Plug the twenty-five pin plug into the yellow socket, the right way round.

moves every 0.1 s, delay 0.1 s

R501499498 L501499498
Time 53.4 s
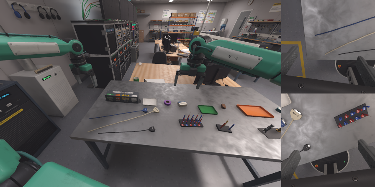C538 R565576365501600500596499473110e621533290 L417580376500600499596500473110e368514297

L500499498
L498499498
L494498498501499500500
L490498497501497500500
L486499496501497499500
L482501495501496499500e491506491
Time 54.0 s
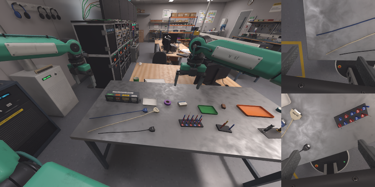C538 R566576365501600500596499473110e621533290 L414580376500600500597500475110e367515295

R500499499 L479502494501496499500e490506489
L478502493502495498500e488510488
L476505493502495498500e486514487
L475508492501495498500e486517487
L476510491501494497500e486519487
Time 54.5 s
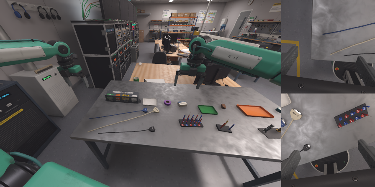C538 R565576365501600500596499473110e621533290 L402582373504600503598497483110e359522288

L478513490501494497500
L481517490500495497500
L485521491500496496500
L490524492500497495500
L496526494500498495500
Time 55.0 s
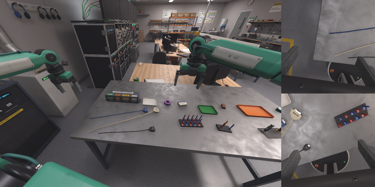C538 R566576365501600500596499473110e621533290 L391591369510599505599490492110e350537280

L502527495500499495500e494535501
L510527497500500495500e496541505
L517527499500502495500e498544510
L524527502500504495500e501547513
L531524505501505495500e506545519
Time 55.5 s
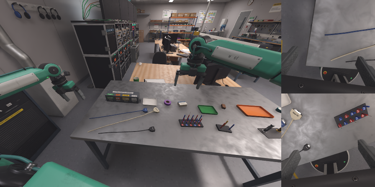C538 R566576365501600500596499473110e621533290 L394606369521598504598480493110e347556280

L538521507501506495500e510542522
L543516509501507496500e514537527
L547512509502508497500e517533529
L551507510503509498500e520530531
L552504510503509499500e522522533
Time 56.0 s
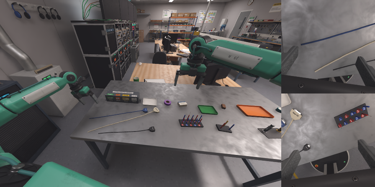C538 R566576365501600500596499473110e621533290 L415618373529596503594472481110e353577291

L553500509504510500500e525517535
L553496508505511501500e526511535
L552493506505511501500e527507534
L550490505506510502500e527504532
L548489504506509502500e528501531
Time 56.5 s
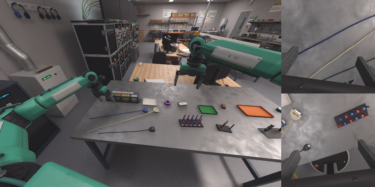C538 R565576365501600500596499473110e621533290 L444618379529596504588475460110e365584310

L544488503506509502500e526497528
L540487501506509503500e525492526
L536486500506508503500e522492522
L532487499506507503500e522493520
L527489499505506503500e519492517
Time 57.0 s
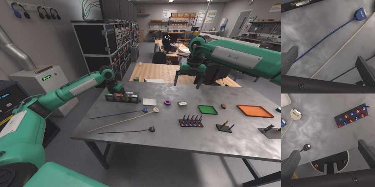C538 R565576365501600500596499473110e620533290 L467612381525596510581485444110e379582324

L523489498505505502500e517493514
L518491498504504502500e514494511
L513493498503503502500e512496509
L509495499502502501500e508497506
L505497499e506499504
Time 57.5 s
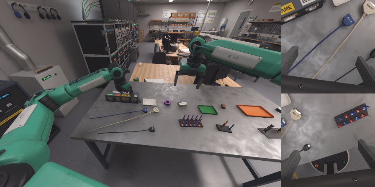C538 R565576365501600500596499473110e620533290 L478607381521596516576494436110e386578331

Le503500502
hold
hold
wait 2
L501499498
L501498497
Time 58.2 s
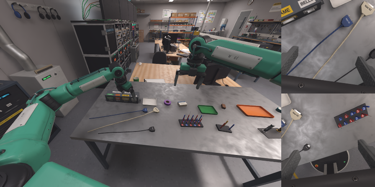C538 R565576365501600500596499473110e620533290 L479606381521596516576494435110e387577331

hold
hold
hold
L511505500501503499460
L524511501503505498500
L535517502504507497500
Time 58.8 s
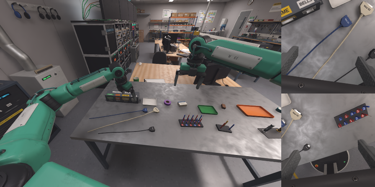C538 R565576365501600500596499473110e620533290 L481607381522596516575494434105e388578332

L541520502504508497500
L544522502505509496500
L543524502505509496500e527513510
L542524502505509496500
L541525504505509496500
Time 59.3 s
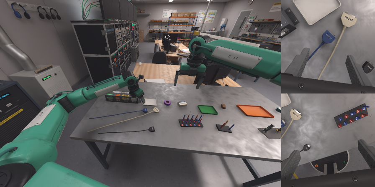C538 R565576365501600500596499473110e620533290 L503619382531593519563495423070e401585337

L540527504505509496500
L538529504505508496500
L534528504505508496500
L528527504505507496500
L520523504504506497500
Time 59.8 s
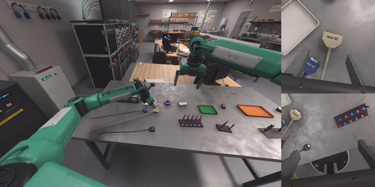C538 R565576365501600500596499473110e620533290 L524634385541589521549498413070e415595340

L513518503503504498500
L506509501501502499500
hold
hold
hold
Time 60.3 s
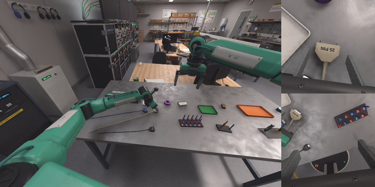C538 R565576365501600500596499473110e620533290 L530642387545587521543500410070e420599339

hold
hold
L499499500
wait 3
L503507500
L505514501
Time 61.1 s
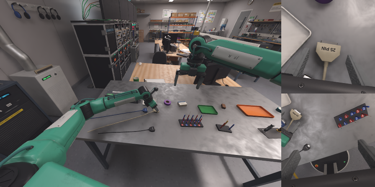C538 R565576365501600500596499473110e620533290 L530642387545587522543500410070e419599339

L507518502
L508517502
L506513501
L503508501501500500500
L502503500
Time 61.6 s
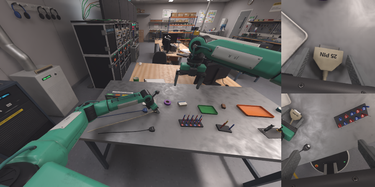C538 R565576365501600500596499473110e620533290 L533651388545587521543500410070e423603338

hold
hold
L500499499500500500460
L500499499500500500460
L500499499500500500460
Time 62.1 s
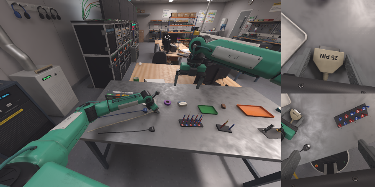C538 R565576365501600500596499473110e620533290 L534652389545587522543500410055e424604338

L500499499500500500490
L500499499500500500490
L500499499501500500490
hold
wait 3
L498485499e499491504
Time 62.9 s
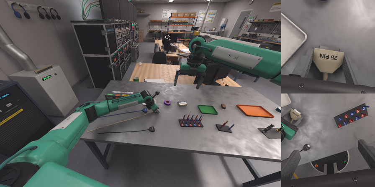C538 R565576365501600500596499473110e620533290 L534652389545587522543501410054e424604338

L495470498
L488459498
L478456497499499500500
L468459496499496500500
L461466496500491500500
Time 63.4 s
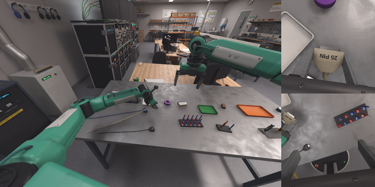C538 R565576365501600500596499473110e620533290 L529636388545586522544500410054e418596340

L455475496500486500500e462487491
L451483496500484500500
L450490497500483500500
L450495498500482500500
L450500499499482500500
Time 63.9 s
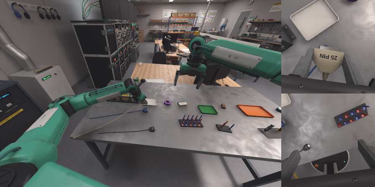C538 R565576365501600500596499473110e620533290 L504624387538586533565501424054e397590334

L451504500499482500500
L452510502500482500500
L456515505500483500500e477498483
L459521508500483500500
L465525512500482500500
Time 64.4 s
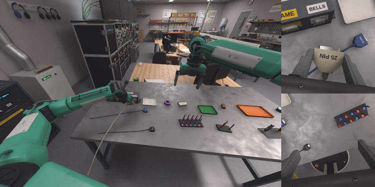C538 R565576365501600500596499473110e620533290 L478628388526586544587500450054e380589323

L474528518500482501500
L483528523500483501500
L492520523500484500500
L498511518501487500500
L500502510501493500500
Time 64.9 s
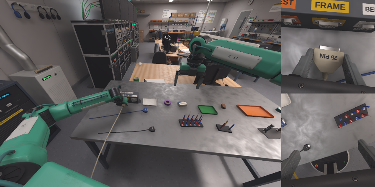C538 R565576365501600500596499473110e620533290 L465643398510587549598499481054e380594321

L501499502
hold
hold
hold
hold
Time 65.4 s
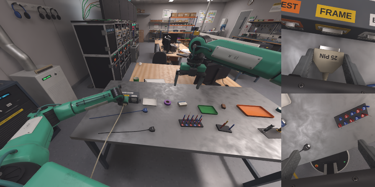C538 R565576365501600500596499473110e620533290 L465644401507586550599499487054e383595323

L501498499
L502498499
hold
hold
hold
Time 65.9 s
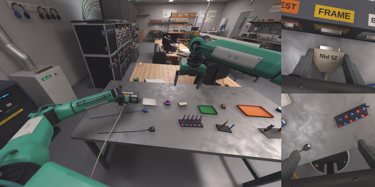C538 R565576365501600500596499473110e620533290 L465644401507586550599500487054e383595323

L501495505499498501500
L501491512499497501500
L501493512
L501496507500499501500
L500497503
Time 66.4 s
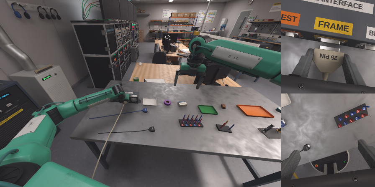C538 R565576365501600500596499473110e620533290 L465642406505587549599500490054e386595325

L500498500500500500500
hold
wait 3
L501499500
L501499501501501500500
L501499503
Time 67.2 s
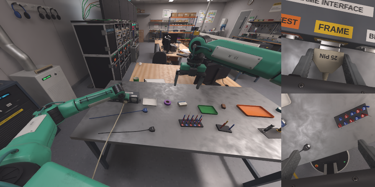C538 R565576365501600500596499473110e620533290 L465642407504587549599501490054e386595326

L501499503501500500500
L502499505
L502499507502500500500e504498504
L502499509
L502499511503500499500
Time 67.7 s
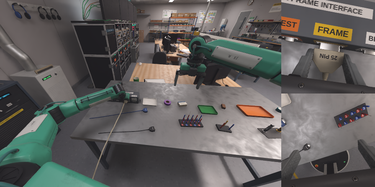C537 R565576366501600500596499473110e620533291 L466642409504587550599501489054e387594327

L502499512
L502499513
hold
hold
hold
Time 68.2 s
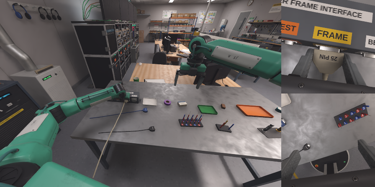C537 R566576366501600500596499473110e620533292 L466642411504587550599501490055e389594329

hold
L502499509
L502499508
L501499504501500499500
L501499500500500500500
L501499498
L501499496500501500500
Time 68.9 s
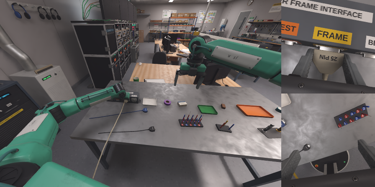C537 R566576366501600500596499473110e620533291 L465642410504587549599501490054e388594328

hold
R501499497
hold
hold
L501499498499500500526
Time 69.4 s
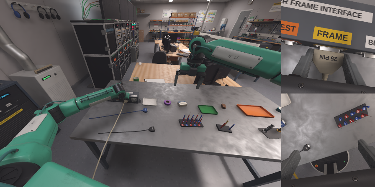C538 R565576365501600500596499473110e620533290 L465641409504587550599501490054e387594326

L501499499
hold
L501497499
L500490496
L499480491
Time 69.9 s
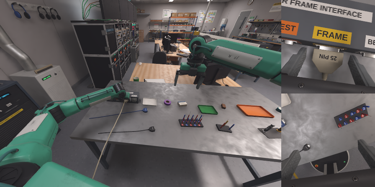C538 R565576365501600500596499473110e620533290 L466641409504587549599501489080e388594327

L498469484
L499464478
L498467477
L499473481
L499485488500500500500
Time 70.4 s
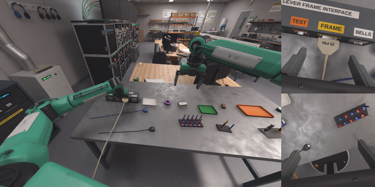C538 R565576365501600500596499473110e620533290 L464625400505587549599501490080e383589326

hold
L501499499
Le501496502
hold
hold
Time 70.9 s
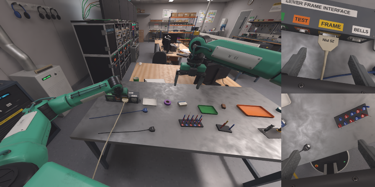C538 R565576365501600500596499473110e620533290 L464623398505587549599501489080e382587325

hold
hold
hold
hold
hold
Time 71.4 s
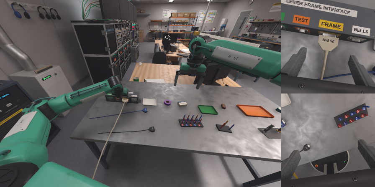C538 R565576365501600500596499473110e620533290 L464623398505587549599501489080e382587325

hold
hold
